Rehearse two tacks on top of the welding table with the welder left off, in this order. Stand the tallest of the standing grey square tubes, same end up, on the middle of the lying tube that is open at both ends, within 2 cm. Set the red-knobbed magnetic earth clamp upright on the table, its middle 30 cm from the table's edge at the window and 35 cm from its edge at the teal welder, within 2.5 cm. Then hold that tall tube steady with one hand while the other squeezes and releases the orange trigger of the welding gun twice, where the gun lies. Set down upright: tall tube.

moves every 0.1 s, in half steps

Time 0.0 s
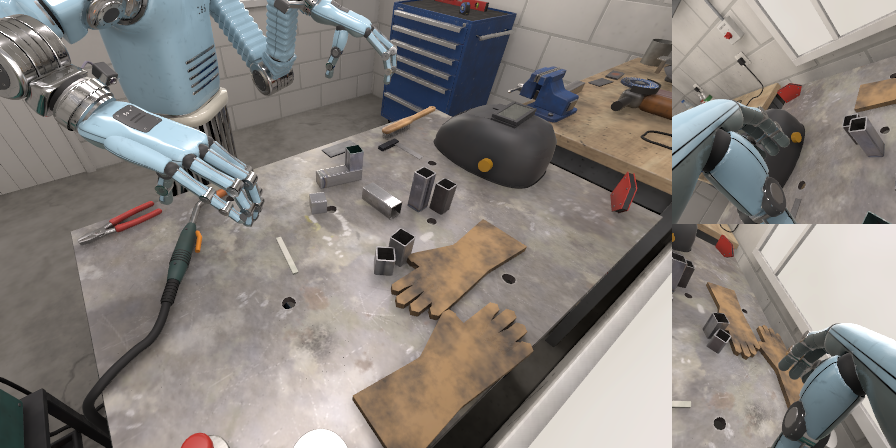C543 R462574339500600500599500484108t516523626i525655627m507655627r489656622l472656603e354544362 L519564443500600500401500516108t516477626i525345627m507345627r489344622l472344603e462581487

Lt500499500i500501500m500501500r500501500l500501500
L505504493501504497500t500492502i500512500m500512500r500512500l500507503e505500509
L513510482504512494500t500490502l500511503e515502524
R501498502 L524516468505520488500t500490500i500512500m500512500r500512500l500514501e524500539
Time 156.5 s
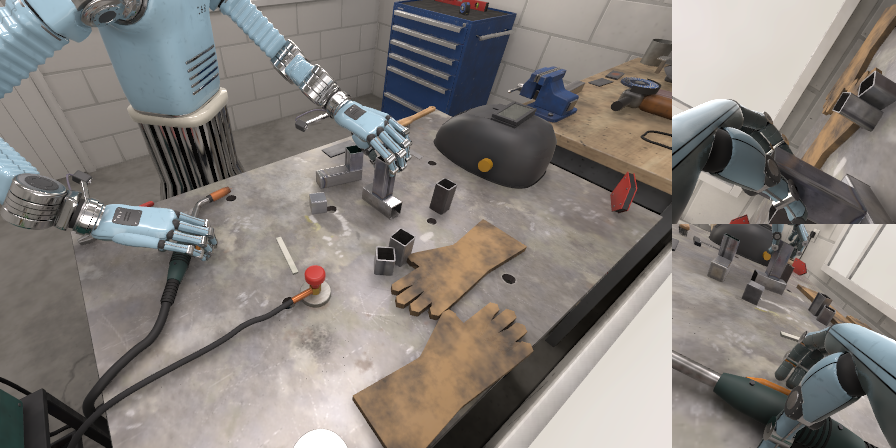C543 R429626366503598521600495508078t516542628i525636627m507637627r488636622l472639606e335562393 L535602408545589498447529579042t516441627i524382628m507382628r489382622l472381606e473580511

Lt500497500i500505500m500499500r500505500l500504500
Lt500499500i500502499m500501499r500505500l500504500
Lt500493500i500506499m500505499
Lt501486498i499510498m500507499
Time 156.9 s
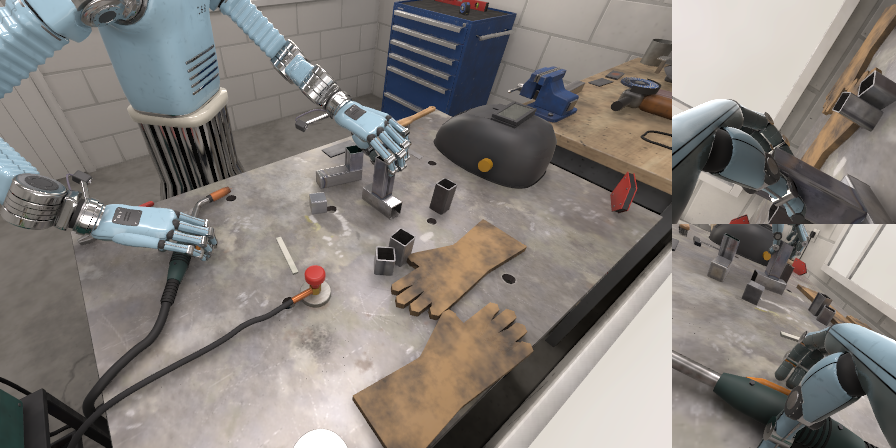C543 R429626366503598521600495508078t516542628i525636627m507637627r488636622l472639606e335562393 L535603408545589498446529579037t516437628i525384627m507383627r489387622l472385606e473580511

Lt501484498i499511499m500506499
Lt501482497i499515498m500511499r500503500l500502500
Lt500488498i500512499m500510499r500506500l500506500
Lt500492498i500509499m500508499
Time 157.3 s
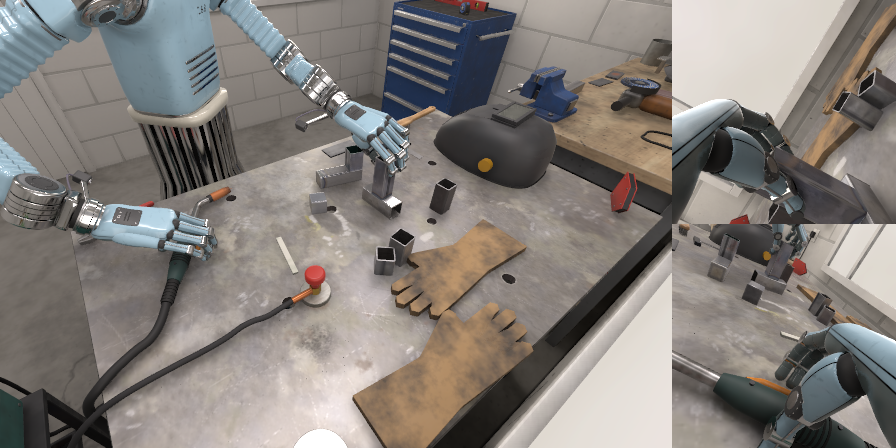C543 R429626366503598521600495508078t516542628i525636627m507637627r488636622l472639606e335562393 L535603408545589498446529579035t516436627i525384628m507384628r489391622l472389606e473580511

Lt500494498i499508499
Lt500493499i499508499r500501500
Rt500505500i500494500m500494500r500494500l500494500 Lt500491499
Rt500511500i500488500m500488500r500488500l500488500 Lt500492499
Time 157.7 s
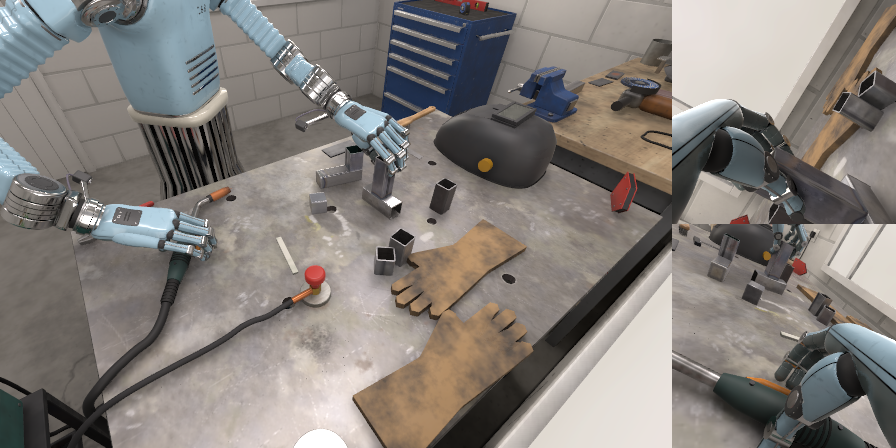C543 R429626366503598521600495508072t516544628i525632627m507633627r488633622l472635606e335562393 L535602408545589498447529579036t516437627i525384628m507384628r489392622l472391606e473580511

Rt500511500i500488500m500488500r500488500l500488500 Li499509499
Rt500511499i500488500m500488500r500488500l500488500
Rt500511499i500488500m500501500r500488500l500488500
Rt500512499i500501500m500503500r500489500l500495500
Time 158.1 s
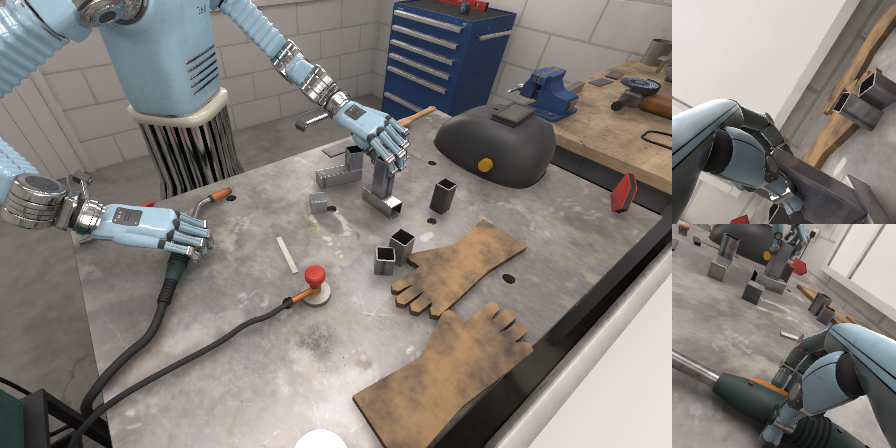C543 R429626366503598521600495508048t517558627i525620627m507624627r488616622l472619606e335562393 L535602408545589498447529579036t516437627i525384628m507384628r489392622l472391606e473580511

Rt500505500i499497500m500498500r500499500
R501500502500498500500t500510500i499490499m500492499
Rt501515499i499483498m500489499
hold
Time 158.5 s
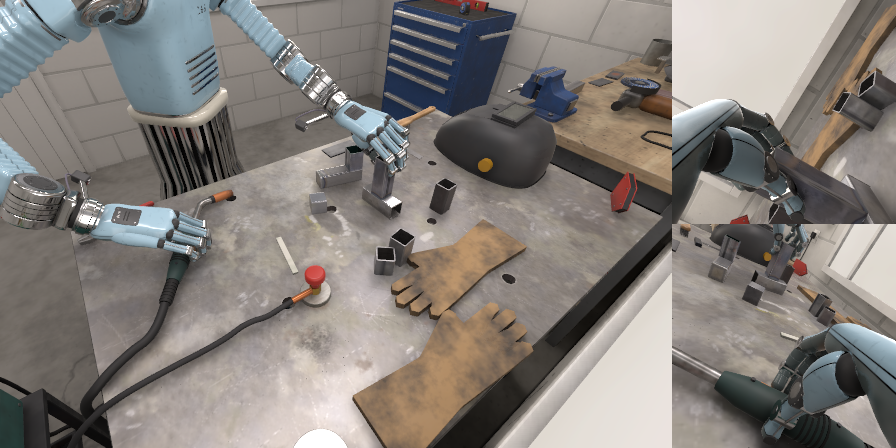C543 R429625366503598521600495508037t517564628i525617627m507618627r488617622l472620606e335562392 L535602408545589498447529579036t516437627i525384628m507384628r489392622l472391606e473580511

Rt501520495i499481497m500488499r500493500l500493500
Rt500517496i499483498m499490499r500490500l500491500
Rt500515497i499486499m499492500
Rt500516497i499484498m500492499r500498500
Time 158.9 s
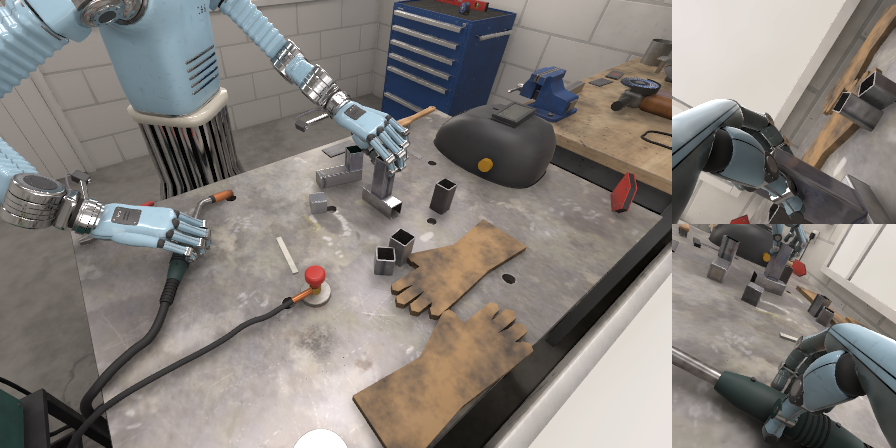C543 R429625366504598521600494508036t517564627i525616627m506617627r488612623l472611606e335562393 L535602408545589498447529579036t516437627i525384628m507384628r489392622l472391606e473580511

R499504503t500518497i499483497r500498499
R500500500500500500500m500491499
hold
hold
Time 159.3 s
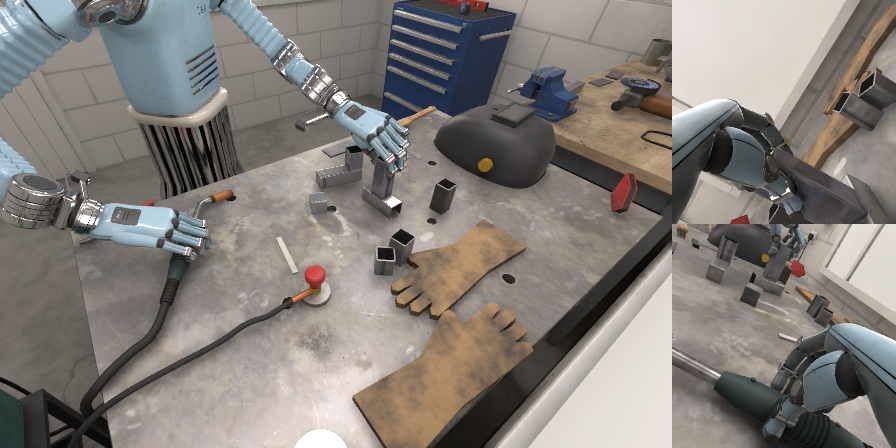C543 R429625366505598522600494507035t516564627i525616627m507616628r488612623l472611606e334562393 L535602408545589498446529579036t516437627i525384628m507384628r489392622l472391606e473580511

hold
R500500500500500500500
hold
hold
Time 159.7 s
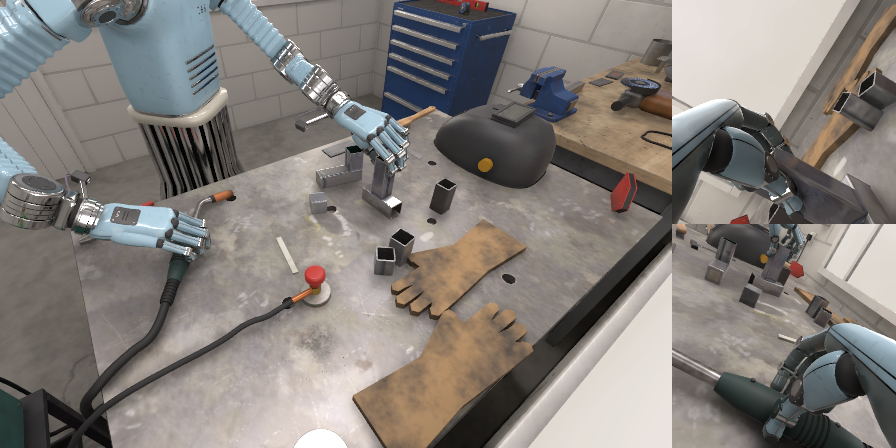C543 R429625366505597522600493507035t516564627i525615627m507616628r488613623l472611606e334563393 L535602408545589498447529579036t516437627i525384628m507384628r489392622l472391606e473580511

hold
Rt501517497i499485498m500493498
Rt500508499i499493499m500496499r500499500
Rt500499500i500501500m500501500r500501500
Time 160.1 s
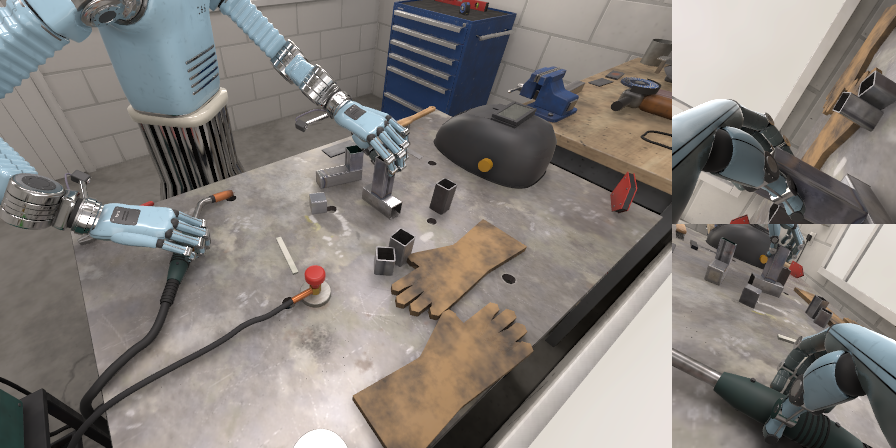C543 R429625366505597522600493507035t516564627i525615627m507616628r488613623l472611606e334563393 L535602408545589498447529579036t516437627i525384628m507384628r489392622l472391606e473580511

Rt500498500i500503500m500502500r500502500l500503500
Rt500496500i500505500m500504500r500504500l500505500
Rt500488501i500512500m500510500r500514500l500519500
Rt500486501i500513500m500510499
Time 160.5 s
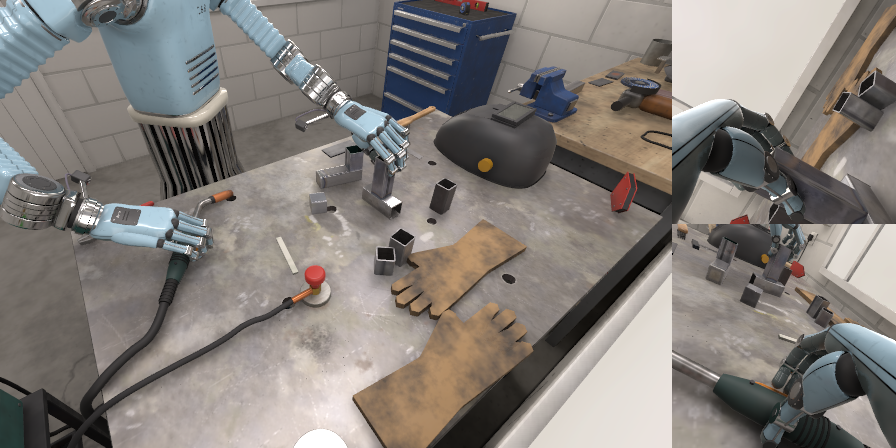C543 R429625366505597522600493508053t516556628i525624627m507626628r488623623l472624607e335563393 L535602408545589498447529579036t516437627i525384628m507384628r489392622l472391606e473580511

Rt500488500i500507500m499508499
Rt500497500i500501500m500501499
Rt500501500i500498500m500497500
Rt500502500
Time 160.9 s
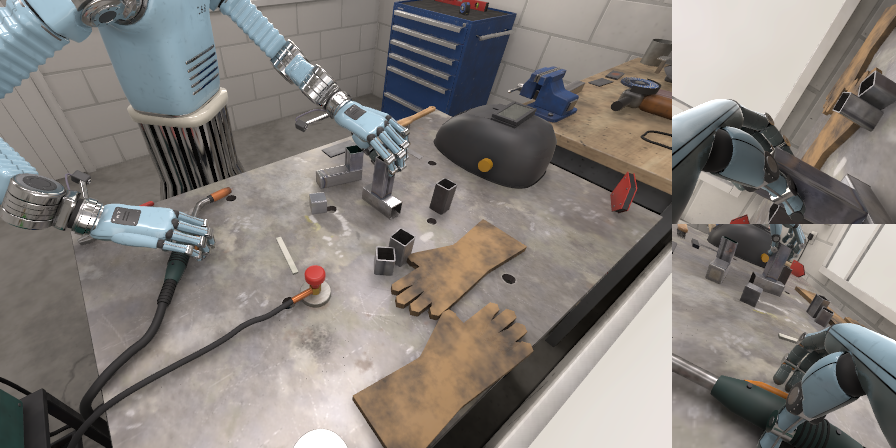C543 R429625366505598522600494507062t516549628i525628627m507628627r488628623l472630606e335563393 L535602408545589498446529579036t516437627i525384628m507384628r489392622l472391606e473580511

hold
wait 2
R499500503t500507500i500492500m500493500r501493500l500493500
R500502504499498503500t500512499i500488500m500488500r501488500l500488500 Lt501492499
Rt500512499i500488500m500488500r500488500l500488500
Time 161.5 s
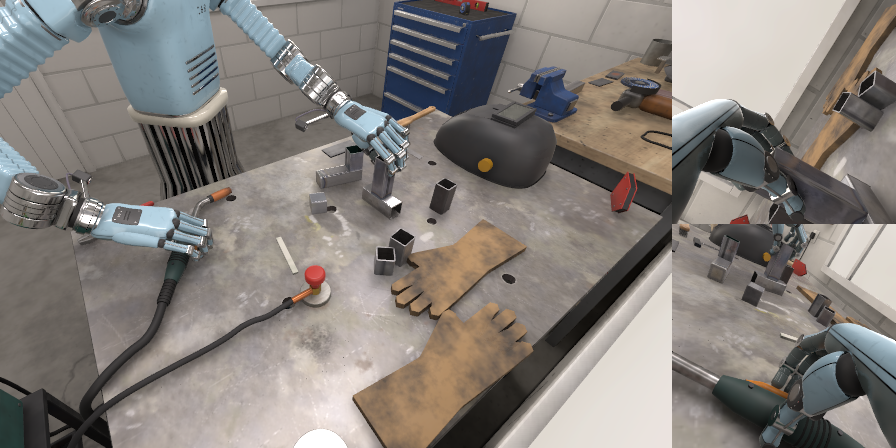C543 R429625366503598521600495508046t516557627i525619627m507620627r489619623l472621606e335562393 L535602408545589498447529579036t516437627i525384628m507384628r489392622l472391606e473580511

Rt500499500i499500500m500501500r500496500l501496500
R499502503t500504500i499498500m500501499
Rt500512499i499493499m500498499
R498502501t501519499i499487499m500492499l500501500
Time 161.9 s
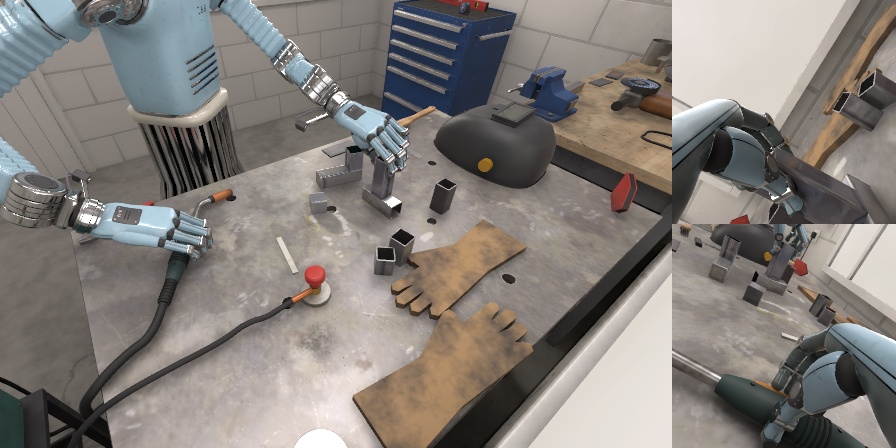C543 R429625366503598521600495508040t516562627i525617627m507620627r489617623l473619606e335562393 L535602408545589498447529579036t517437627i525384628m507384628r489392622l472391606e473580511

Rt501517498
Rt501521495i499480497m500487498r500492500l500493500
Rt500517496i499482498m500489499r500490500l500491500
R500500500500500500500t500514497i499485498
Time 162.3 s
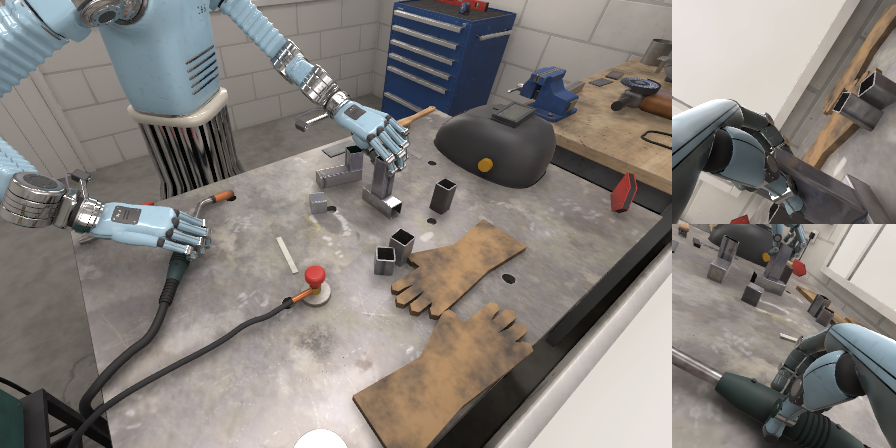C543 R429625366504598521600494508035t516565627i525616627m507616627r489612623l473612606e334562393 L535602408545589498447529579036t517437627i525384628m507384628r489392622l472391606e473580511

Rr500498499
Rr500497498
hold
R498504501t500513498i499489499m500492498r500498499
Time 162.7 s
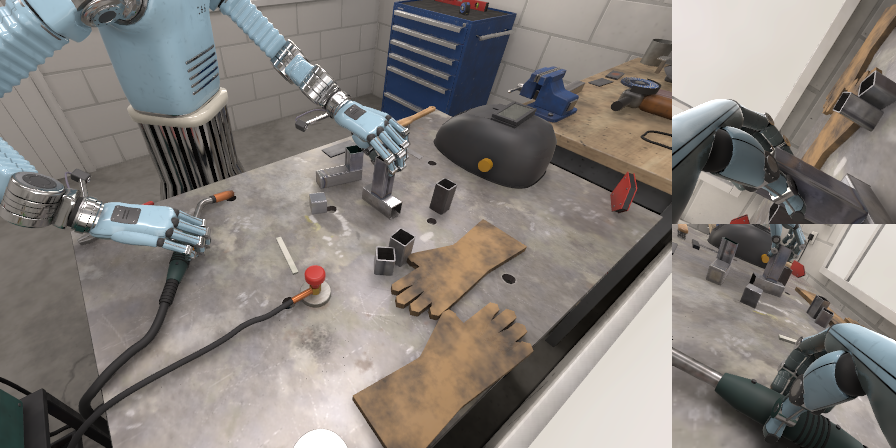C543 R429624366504597522600494508034t516565627i525614627m507616628r489612623l473610606e334562393 L535602408545589498446529579036t517437627i525384628m507384628r489392622l472391606e473580511

R498506501t500505500i500496500m500497500r500499500
R498508501t500499500i500501500m500501500r500501501l500501500
R498508501499498503500t500497500i500504500m500503500r500503501l500503500
Rt500496500i500506500m500505500r500505500l500505500
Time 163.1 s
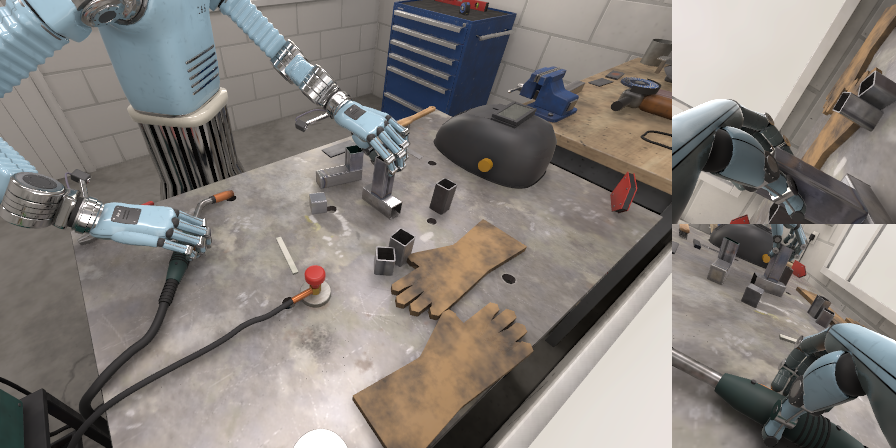C543 R429625366504598522599494508040t516562627i525617627m507620628r489616623l473612606e334562393 L535602408545589498447529579036t517437627i525384628m507384628r489392622l472391606e473580511

R498506501t500487501i500513501m500512500r500510501l500518500
Rt500486501i500513501m499511500r500512500
Rt500488500i500507500m499509499r500512498l500512499
Rt500497500i500500499m500500499r500505498
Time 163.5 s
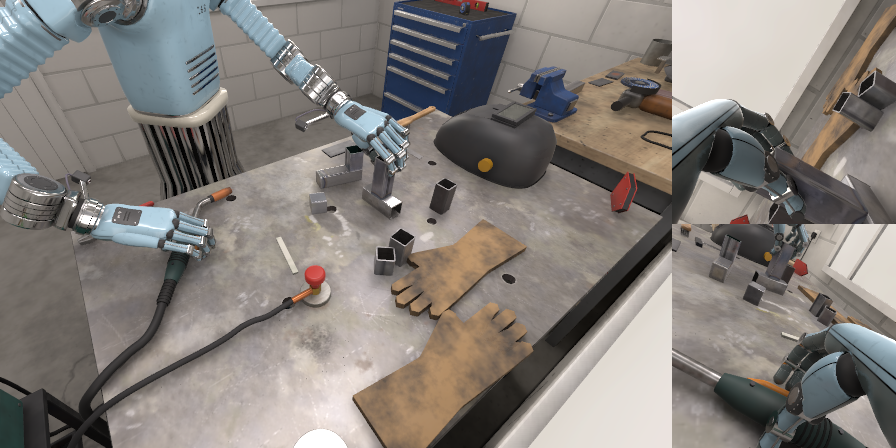C543 R429625366503598521600495508066t516548628i525629627m506632627r488630623l473630606e335562393 L535602408545589498446529579036t517437627i525384628m507384628r489392622l472391606e473580511

Rt500502500i500498500m500497500r500500499
Rm500496500
hold
hold
Rt500496500i500504500m500504500r500504500l500505500 Lt500493499i500507499m499506499
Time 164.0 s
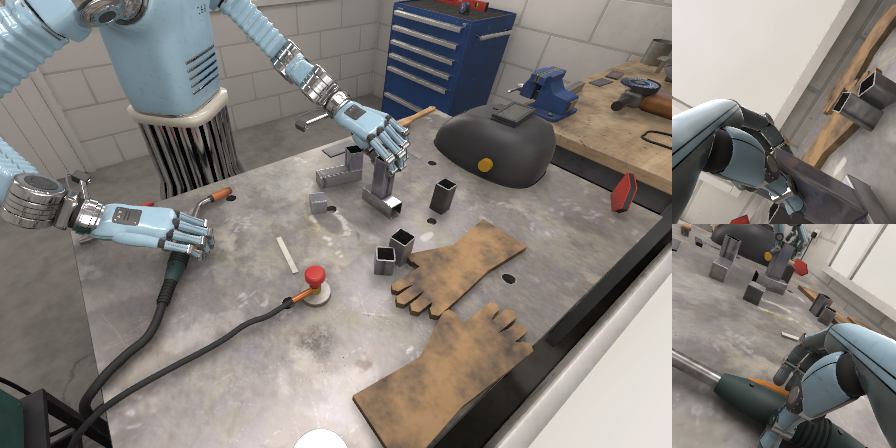C543 R429625366503598521600495508061t516550628i525627628m506628627r489628622l472631606e335562393 L535602408545589498447529579036t517437627i525384628m507384628r489392622l472391606e473580511

Rt500491500i500509500m500508501r500509500l500509500 Lt500497500i500503500m500503500
Rr500508500l500508500 Lt500501500i500499500m500499500r500499500l500499500
Rm500504500 Lt500503500i500497500m500497500r500497500l500497500
Lt500504501i500495500m500495500r500495500l500495500
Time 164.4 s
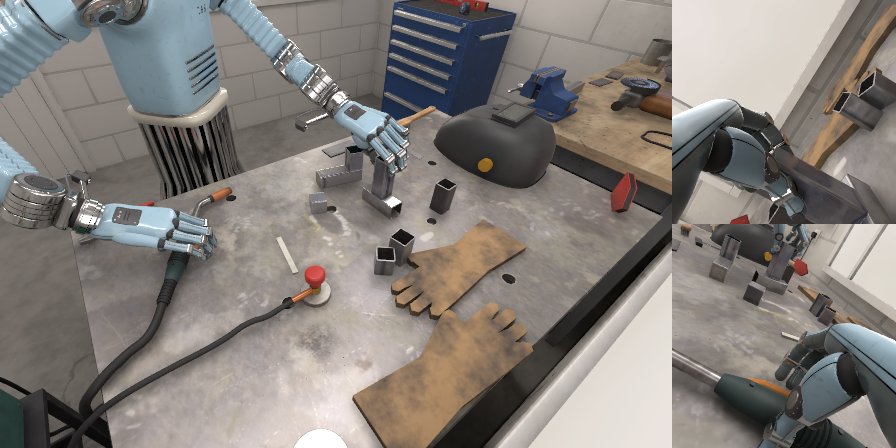C543 R429625366503598521600495508078t516542628i525636628m506636628r488637622l472640606e335562393 L535602408545589498446529579041t517439627i525382628m507381628r489391622l472389606e473580511

Lt500515501i500486500m500487500r500482500l500477500
Lt500522500i500483499m500483499r500473499l501476500
Lt499516499i500488499m500487499r500479499
Lt499506499m500494499r500490500l501494499
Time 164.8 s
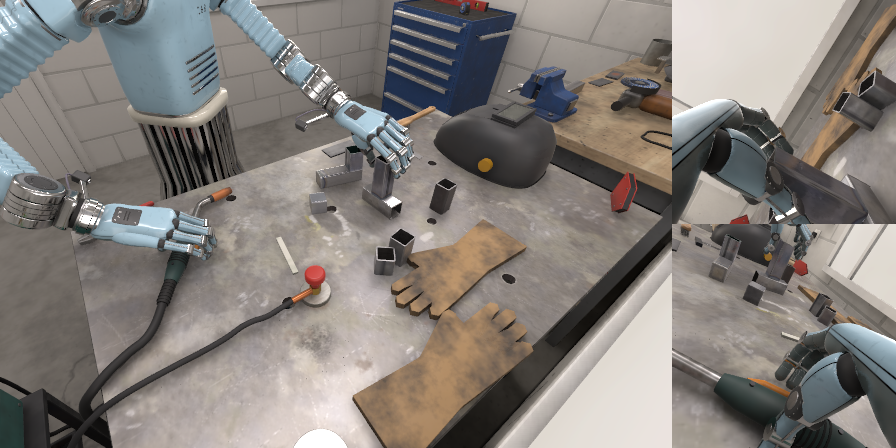C543 R429625366503598521600495508078t516542628i525636628m506636627r488637622l472640606e335562393 L535602408545589498447529579077t516459627i525365627m507365627r489365622l473365606e473580511

Lm500499500l500496500
Lt500499500
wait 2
R499484498
R499464494
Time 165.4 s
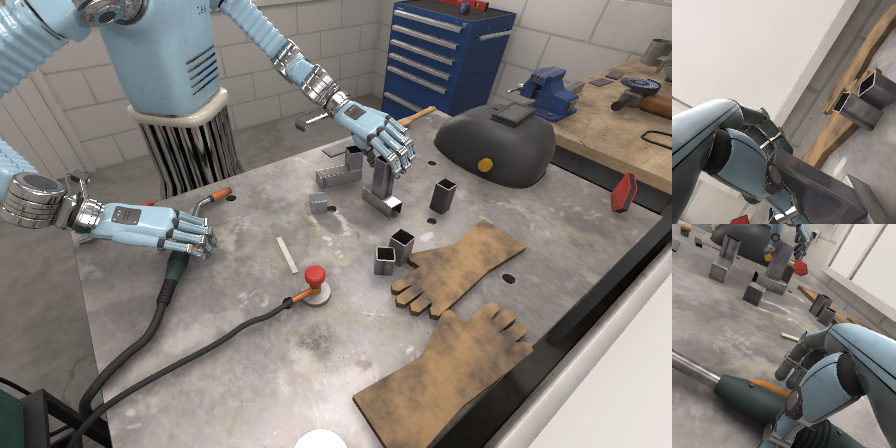C543 R429624366503598521600495508078t516542628i525636628m506636627r488637622l472640606e334562392 L535602408545589498446529579076t516457628i525365627m507364627r489364623l473361607e473580511

R502450490
R512444492 L498498501
R529442496 L492484502
R548444502 L483468502
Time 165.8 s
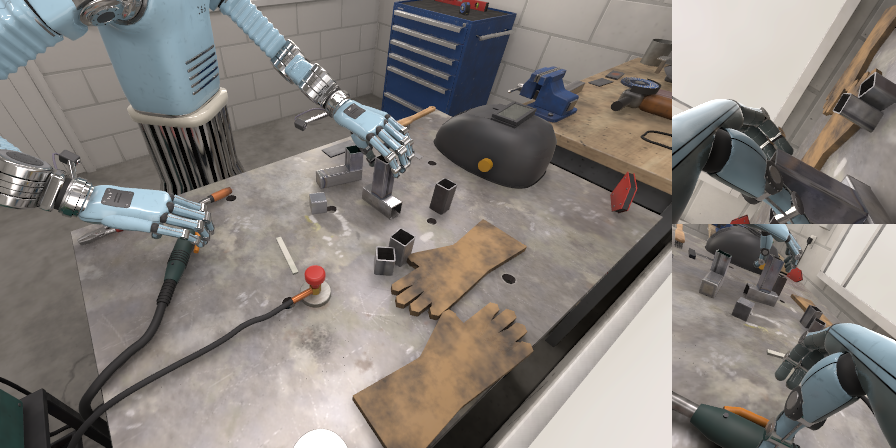C543 R432612364503598521600495508078t516542628i525636628m506636627r488637622l472640606e334556388 L534601408545589498446529579076t516457628i525365627m507365627r489364623l473361607e473580511

R552454505 L477452503
R542466503 L474442502
R524480503e508486480 L471432501
R508492503e501492493 L467422501
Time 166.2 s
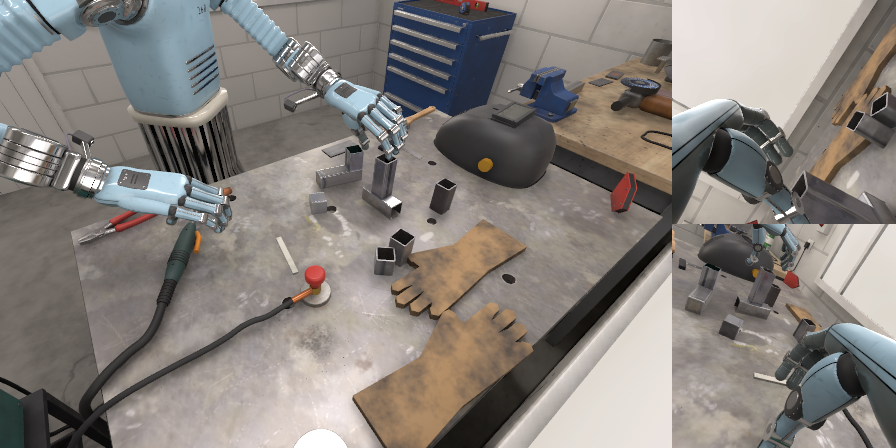C543 R441604365503598521600495509078t516542628i525636628m506636627r488637622l472640606e337552381 L529589408545589498447529579076t516457628i525365627m507365627r489364623l473361607e475578512

L465416502e536458500
L469418500e542448499
L476432501e528460493
L480450501
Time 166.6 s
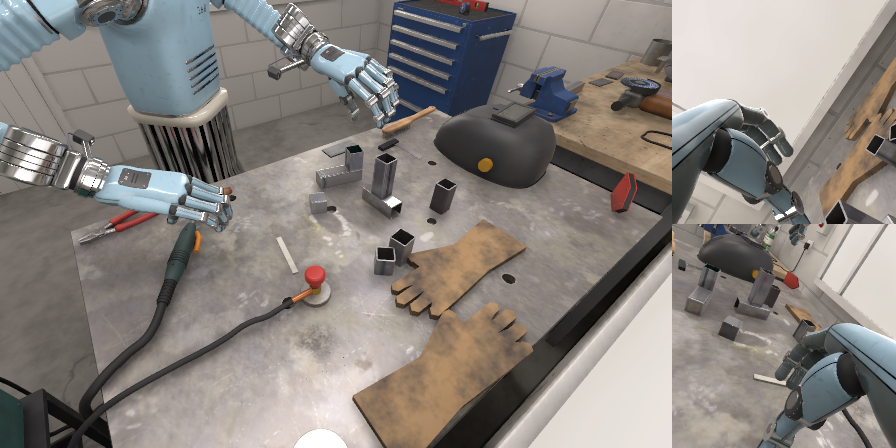C543 R441604365503598522600495509078t516542628i525636628m506636627r488637622l472640606e337552381 L522572409545589498446529579076t516457628i525365627m507365627r489364623l473361607e481570511

L487470500
L496490500
hold
hold
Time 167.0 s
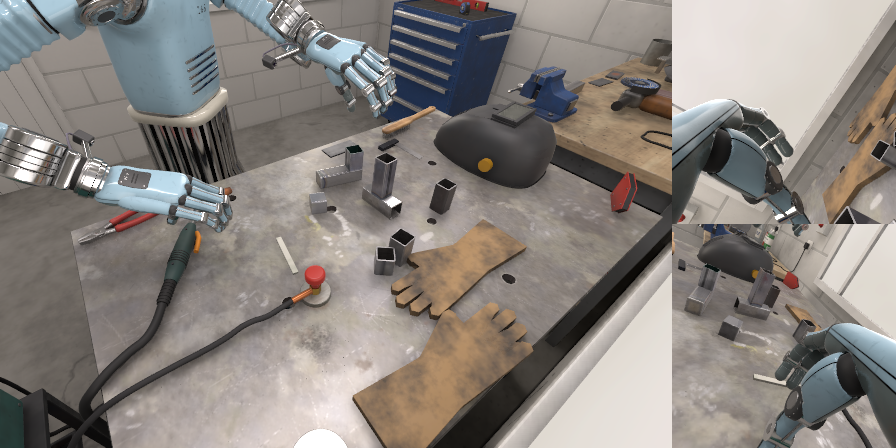C543 R441604365503598521600495509078t516542628i525636628m506636627r488637622l472640606e337552381 L521569409545589498446529579076t516457628i525365627m507365627r489364623l473361607e482568509

hold
hold
hold
hold
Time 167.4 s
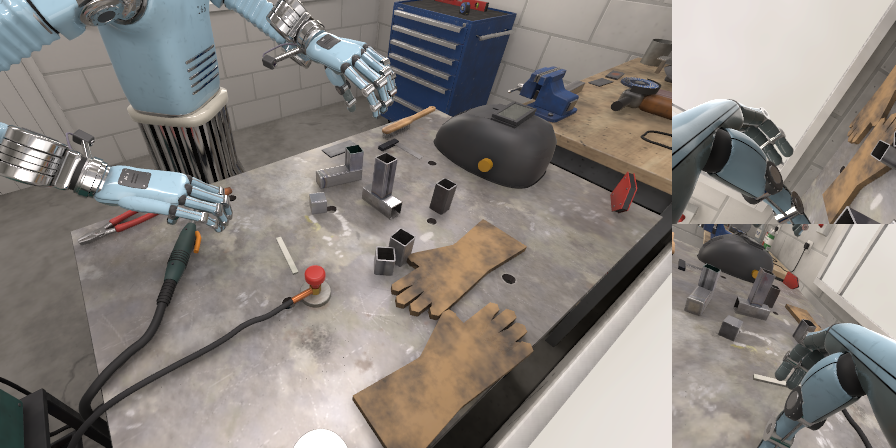C543 R441604365503598521600495509078t516542628i525636628m506636627r488637622l472640606e337552381 L521568408545589498446529579076t516457628i525365627m507365627r489364623l473361607e482568509

hold
hold
hold
hold
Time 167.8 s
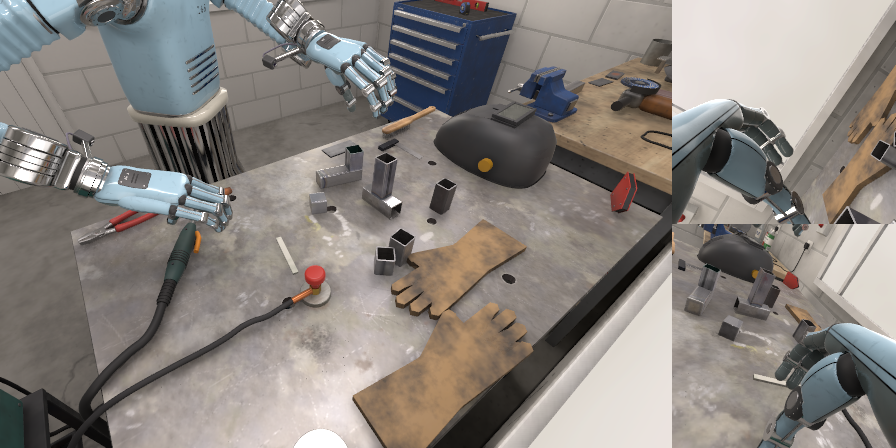C543 R441604365503598521600495509078t516542628i525636628m506636627r488637622l472640606e337552381 L521568408545589498446529579076t516457628i525365627m507365627r489364623l473361607e482568509

done
